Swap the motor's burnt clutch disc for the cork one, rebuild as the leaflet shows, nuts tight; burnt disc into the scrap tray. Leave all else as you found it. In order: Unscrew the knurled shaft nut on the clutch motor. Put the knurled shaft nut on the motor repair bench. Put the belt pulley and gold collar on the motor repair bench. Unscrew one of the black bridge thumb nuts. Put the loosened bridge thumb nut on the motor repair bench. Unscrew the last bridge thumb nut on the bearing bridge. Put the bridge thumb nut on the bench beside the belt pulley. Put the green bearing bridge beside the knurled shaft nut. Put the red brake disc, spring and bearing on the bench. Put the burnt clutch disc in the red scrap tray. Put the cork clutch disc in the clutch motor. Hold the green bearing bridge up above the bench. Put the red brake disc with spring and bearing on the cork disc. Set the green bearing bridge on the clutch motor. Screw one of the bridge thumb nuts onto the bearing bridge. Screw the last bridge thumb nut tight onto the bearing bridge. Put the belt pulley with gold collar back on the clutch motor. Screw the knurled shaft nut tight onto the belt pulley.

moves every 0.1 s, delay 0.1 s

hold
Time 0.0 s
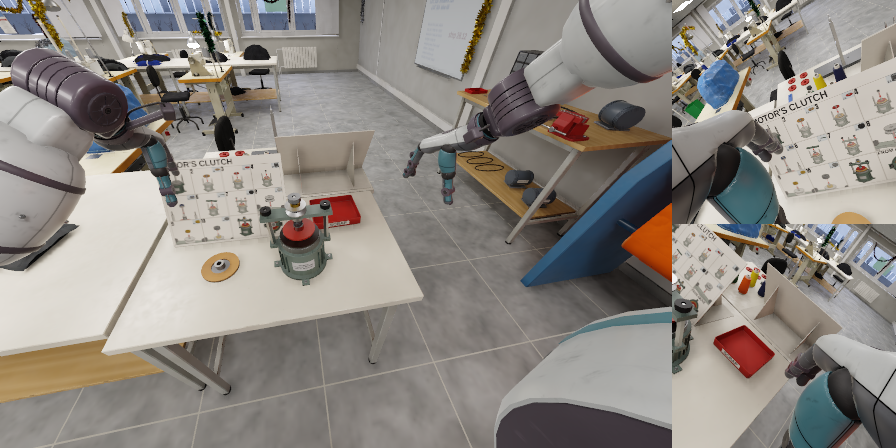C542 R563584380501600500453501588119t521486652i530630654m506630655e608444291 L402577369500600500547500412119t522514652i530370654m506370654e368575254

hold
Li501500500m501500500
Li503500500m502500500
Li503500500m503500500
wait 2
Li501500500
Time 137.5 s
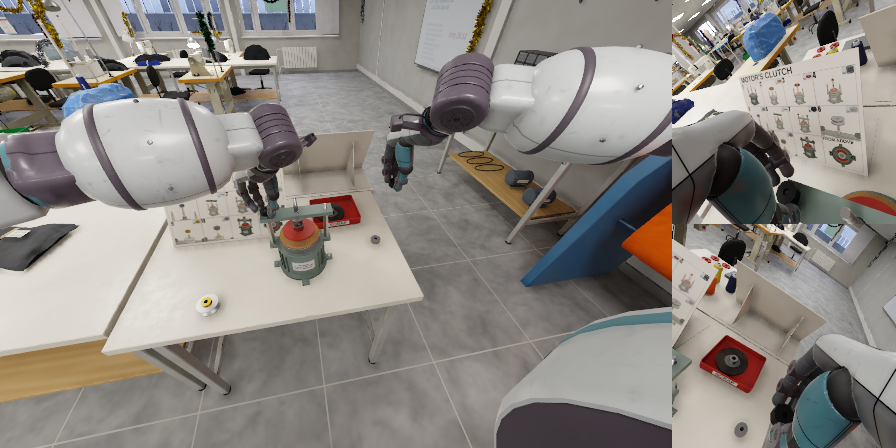C542 R540579378500600500483500599019t521537653i533576655m509576654e654529310 L454596370500600500583500445029t521467653i534417654m509418654e386533283

Lt500503500i500504500m500504500
Lt500501500i499500500m500499500
L500501500t501488497i499505498m499504498
Lt502475492i498511496m499510495
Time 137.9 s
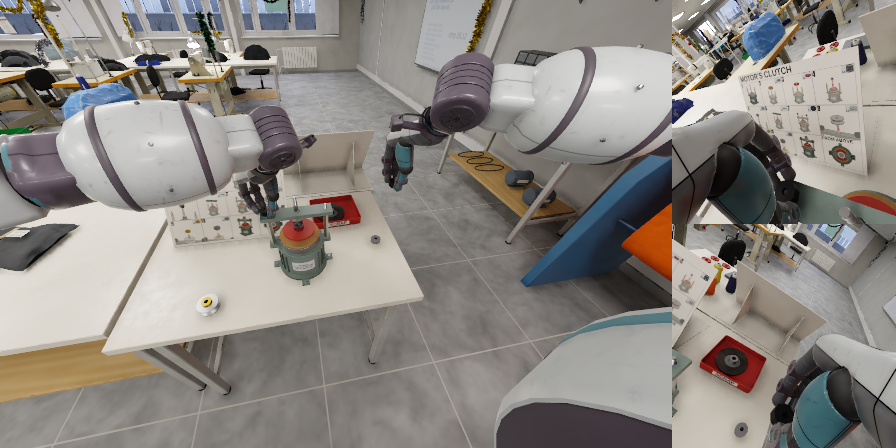C542 R540579378500600500483500599019t521537653i533576655m509576654e654529310 L454597370500600500583500445022t521465653i533422655m509423654e386533283

Lt502479494i499510497m499509496
Lt502480494i498510497
Lt502479493i498511496m500509496
Lt503477493i498513496m500510496
L499499500500502500500t503475492i498514496m500511496
L499499500500515500500t503471490i498515495m499512495
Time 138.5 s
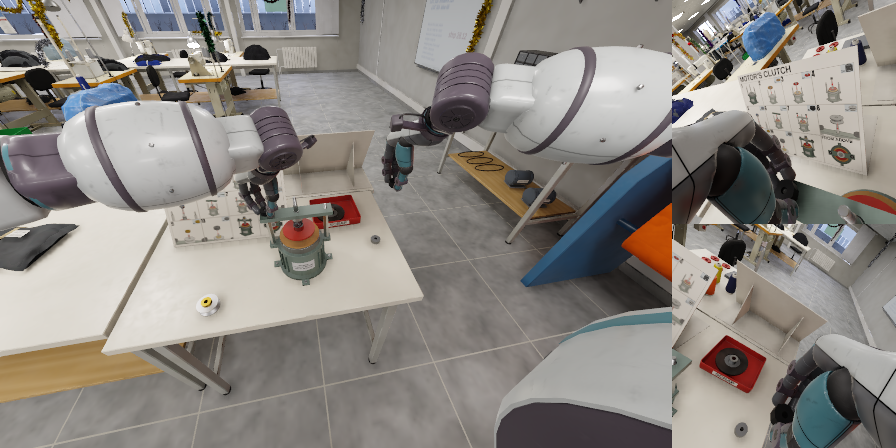C542 R540579378500600500483500599019t521537653i533576655m509576654e654529310 L454597370500600500583500444018t521463653i534423654m509425653e386533283

L500500500500529500500m499512495
L499500500500537500500t504467488i497516494m499513494
L499499500500539499500
L499499500500538499500t503468488
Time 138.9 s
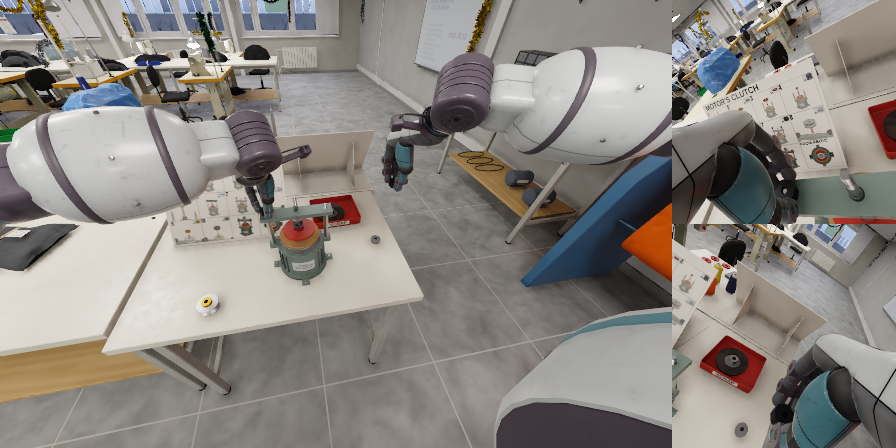C542 R540579378500600500483500599019t521537653i533576655m509576654e654530310 L454597370499600499547500412017t523462653i534424654m509426653e376534274

L500500500501538499500
L500500500501539499500
L500499500500539499500e483503479
L500499500500538499500
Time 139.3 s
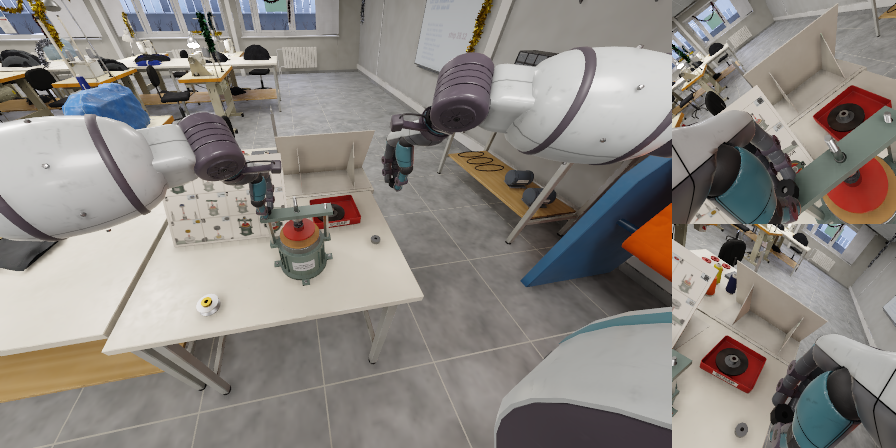C542 R540579378500600500483500599019t521537653i533576655m509576654e654530310 L454597370499600499493499400017t525462653i534422654m508426653e368536264

L501499500500537499500t498469488i497518494
L501499500500536498500e494507492
L501499499500535498500
L502499499501529499500t494470488i498520493m500511495
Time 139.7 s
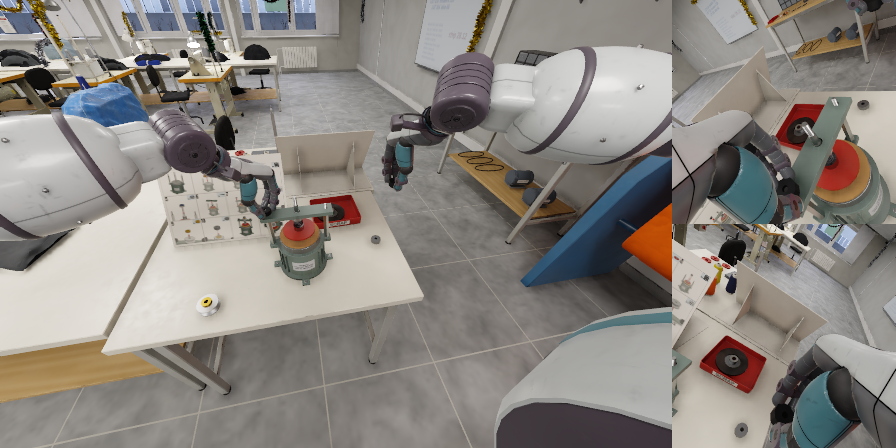C542 R540579378500600500483500599019t521537653i533576655m509576654e654529310 L453597370500600500445500417016t529461652i533421655m508427653e366539261

L503499499500520500500
L503499498500514500500t490471488
L501499499500497500500
hold
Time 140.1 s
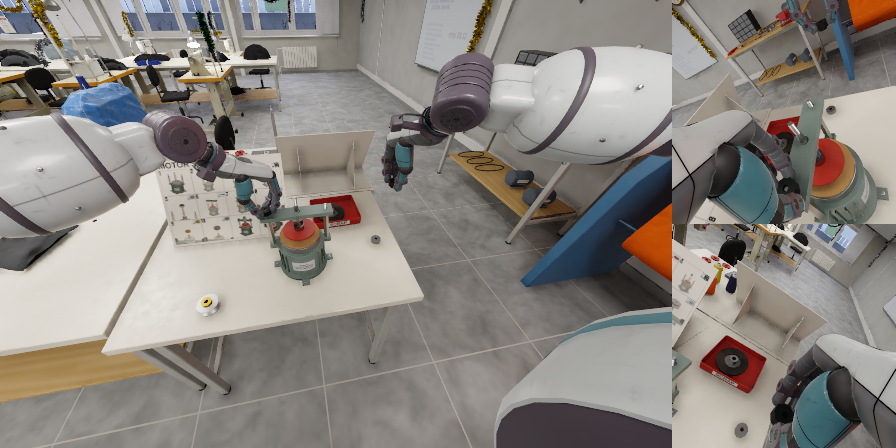C542 R540579378500600500483500599019t521537653i533576655m509576654e654529310 L454597370500600500430501428015t530461652i534422655m508428653e367542262

Lt489470488
hold
hold
R488501500 Lt494481494i498513496m500507497
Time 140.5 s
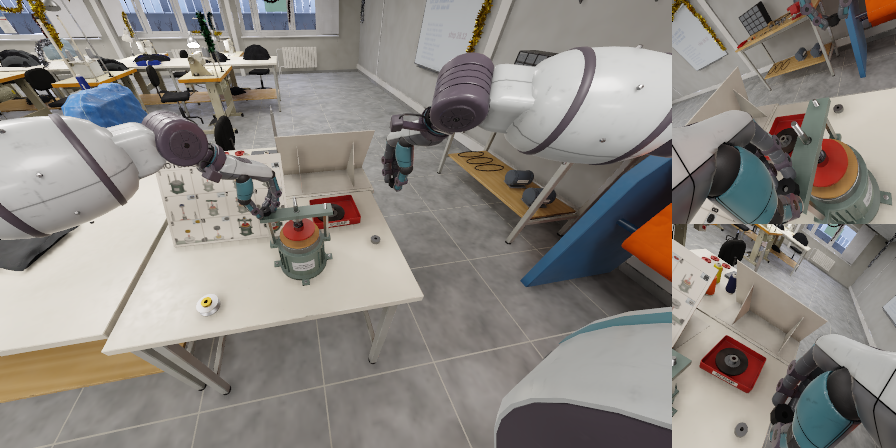C542 R540579378500600500483500599019t521537653i533576655m509576654e654529310 L453597370500600500436500424016t528461652i535422655m508427653e366541261

R474501501 L501498499t498495499i499503499m500502499
R460503502 Lt500501500i500499500m500499500
R451505502
R446506502t501515496i498490497m500493497e449455537 Lt499500500i500499500m500499500
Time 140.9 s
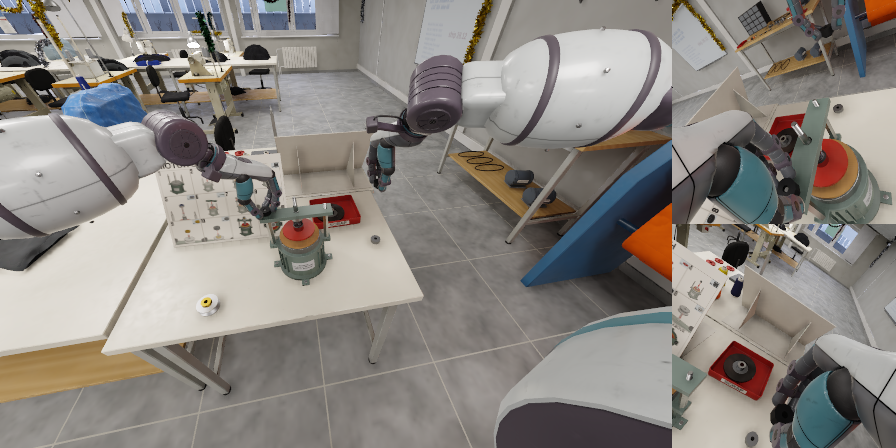C542 R528580378500600500483500599019t521537653i533576655m509576654e646518317 L453597370500600500435500424019t529463653i535420655m508427653e366541261

R446508502t501518495i498489496m500492497e448463535 L501497499t499500500m500499500
R451512500t502520494i498488496m500491496e449473531 L501488499t499503500i500497500m500496500
R458515499t502521494 L501478499t496508500i499493499m501489500
R470516497i498488496 L499473497500498500500t494512500i499490499m502484500
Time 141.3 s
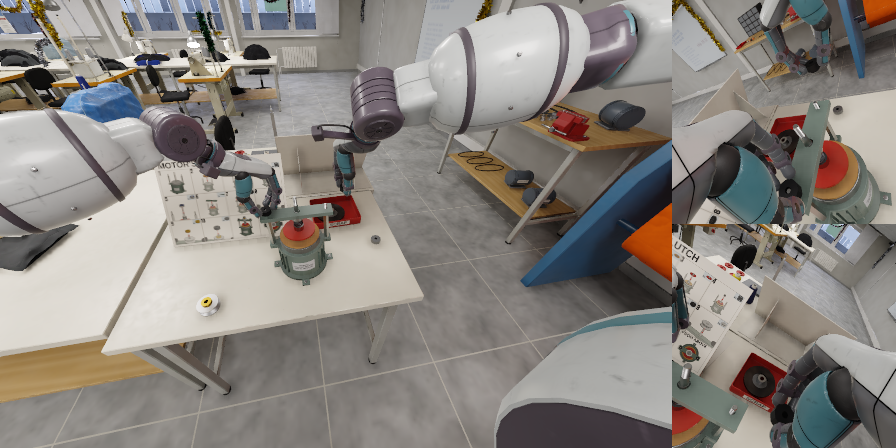C542 R504585379501600500483500599018t521537653i533576654m509576654e619499335 L454592370500600500435500424027t528466653i535416655m508421654e366539261

R480515498 L494477494500496500500t495512500i499490500m501485501e494485491
R491509499 L484486486500493500500t497511500i500490500m501488500
R497503499t502515496i498491497m500494498 L475497477500490500500t498510500i500490500m500490500
Rt502514496 L467507470500487500500t498511500i500490500m500490500
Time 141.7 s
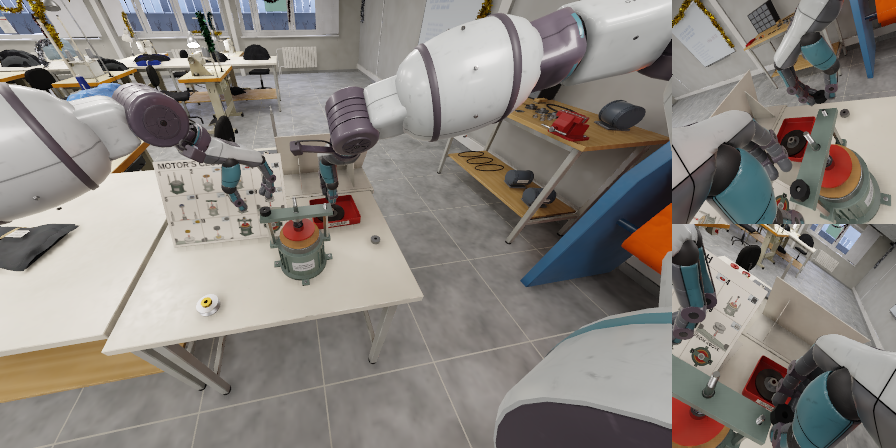C542 R498590378500600500483500599018t521537653i533576654m509576654e612498338 L449586366500600500441500419053t523479653i534405655m509405654e363535257

L464513467500486500500t499511500i500491500m500490500e477499458
L464520468500485500500t499507500i500494500
L465523470500485500500t500503500
L467528471499485500500
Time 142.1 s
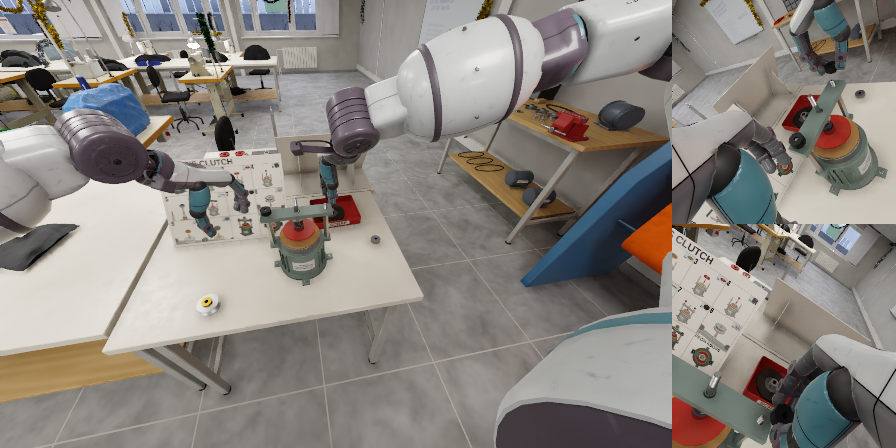C542 R498590378500600501483499599019t521537653i533576654m509576654e613499339 L432594351500600501462501408076t521490653i534394654m509394654e352537236

L468531472499485500500
L470535473499485500500e490513467
L472537475500485500500e491512468
L476540479500485501500
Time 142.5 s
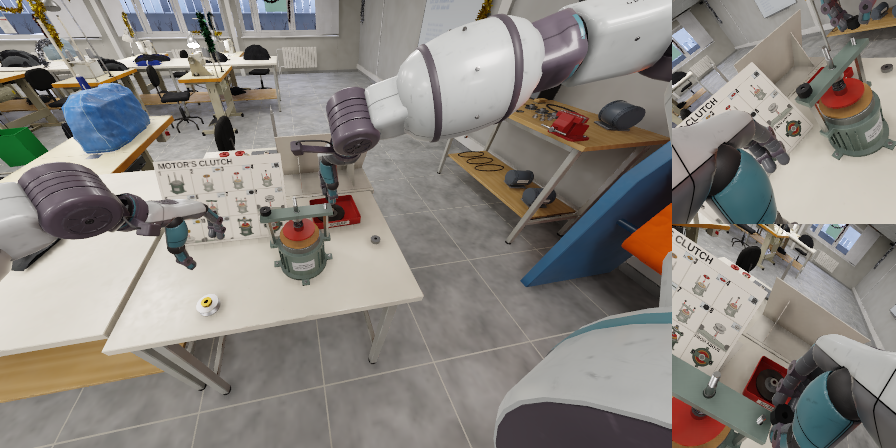C542 R498590378500600501483499599019t521537653i533576654m509576654e613498339 L419608340501600501484501401076t521490653i534394654m509394654e347543220

L479544481500485501500
L483547485500486500500
L486549488500486500500e501524491
L491548493500486501500e503523500
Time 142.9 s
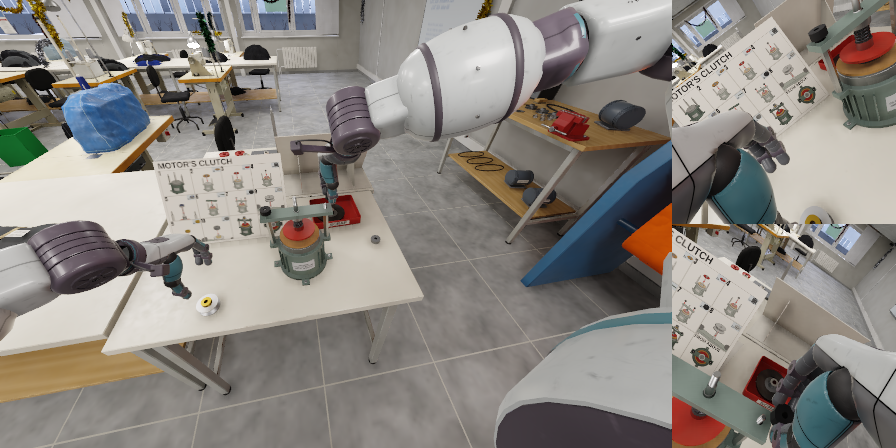C542 R498589378500600501483499599019t521537653i533576654m509576654e613498338 L412627333501600501505501400076t521490653i534394654m509394654e346553213

L495543496500488501500
L499535499500493501500
L500525500
L501514500
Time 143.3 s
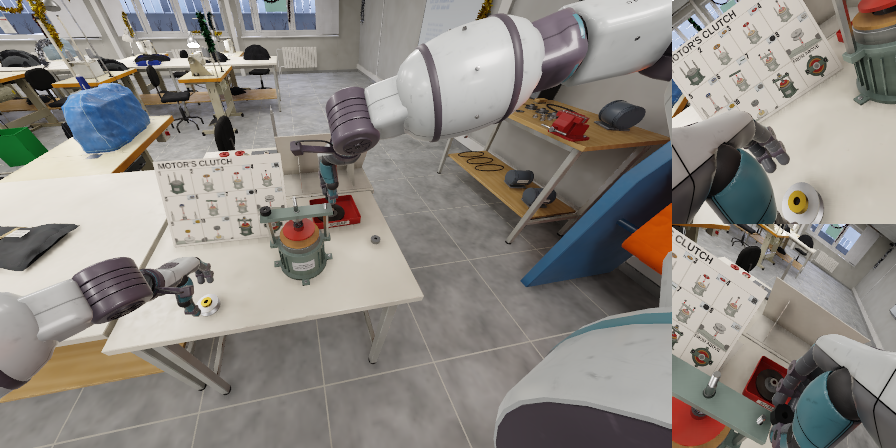C542 R498590378500600501483499599019t521537653i533576654m509576654e613498338 L410642332500600500517500401076t521490653i534394654m509394654e347561214

L500505500500500500500
hold
hold
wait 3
L500500501
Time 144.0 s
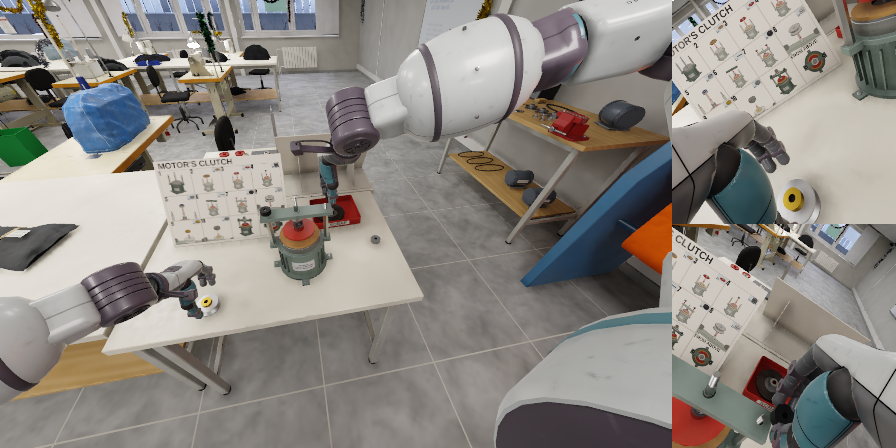C542 R498590378500600501483499599019t521537653i533576654m509576654e613498338 L410644332500600500517500401076t521490653i534394654m509394654e348562214

hold
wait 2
R499500500
R497501500
R495501499
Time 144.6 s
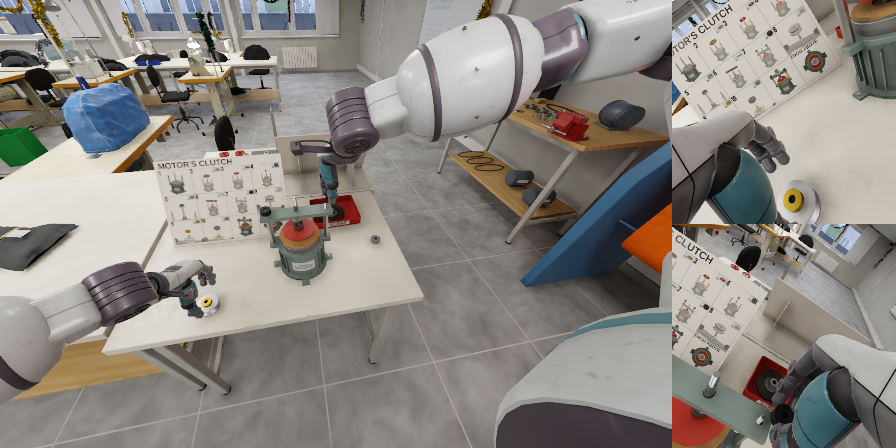C542 R498590378500600501483499599019t521537653i533576654m509576654e613498339 L410644332500600500517500401076t521490653i534394654m509394654e348562215

R495502499
R495502499
R495502499
R495502499
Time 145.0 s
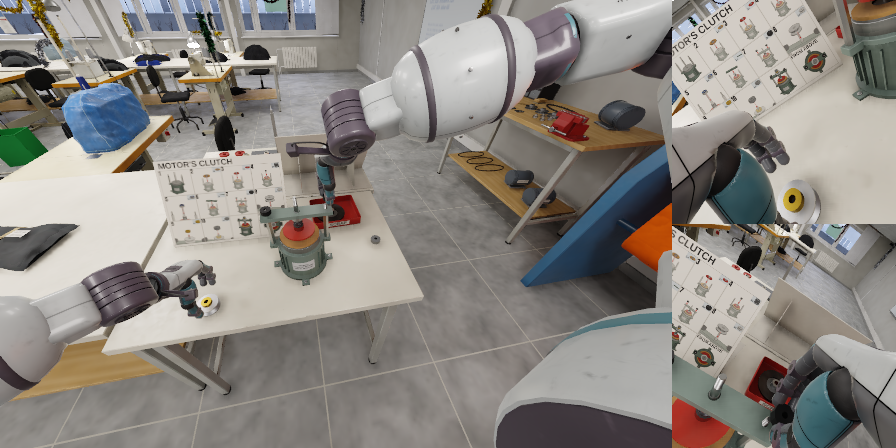C542 R496590378500600501483499599019t521537653i533576654m509576654e610498340 L410644332500600500517500401076t521490653i534394654m509394654e348562215

R496502499t503515496
R497503499
R499504500
R500505500
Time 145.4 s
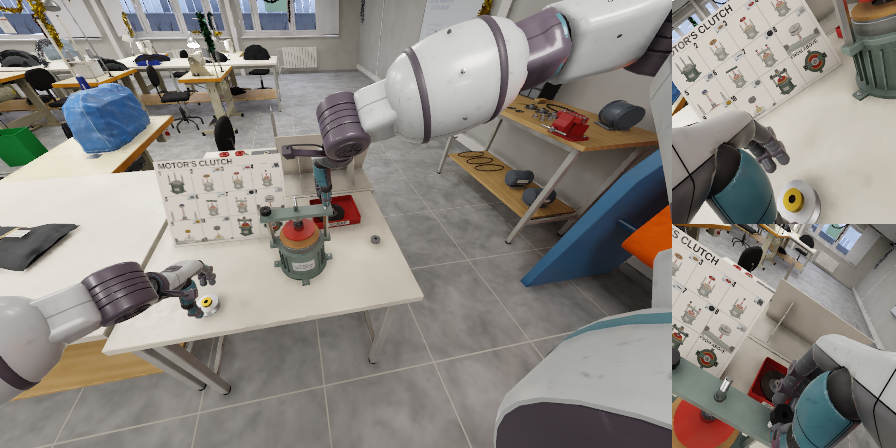C542 R494591377500600501483499599019t521537653i533576654m509576654e608497341 L410644332500600500517500401076t521490653i534394654m509394654e348562215

R500505500
R500505500
R500505500
R500505500
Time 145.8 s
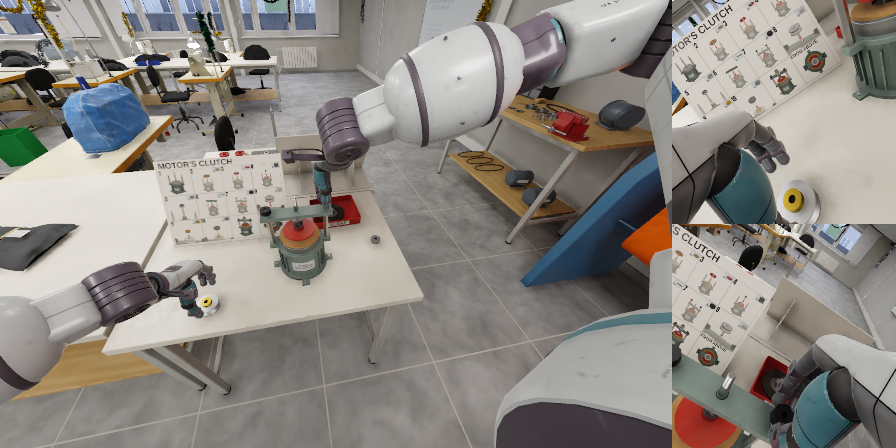C542 R494593377500600501483499599019t522537653i533576654m509576654e608498341 L410644332500600500517500401076t521490653i534394654m509394654e348562215

R500505500
R500504500
hold
Rt502516496m500494497
